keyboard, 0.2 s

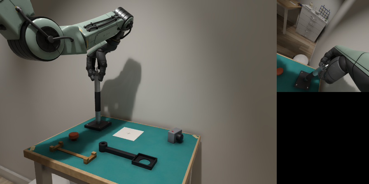R -174 116 797, 0 100 0, -79 0 61, 14, tips 19 40 148, 31 74 150, 8 72 149, -14 48 73. Camera 347, 1 22 98, 100 -3 0

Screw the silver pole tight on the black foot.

> e18 x14 thumb 0 0 -1 ring 0 1 -1
